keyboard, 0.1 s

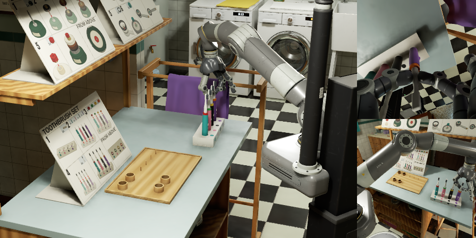R 161 852 2357, 10 100 0, 74 -7 67, 6, tips 0 -18 158, 30 95 176, 0 12 160, -30 95 176. Camera 1867, 0 38 92, 100 0 0

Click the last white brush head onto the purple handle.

> f1 x6
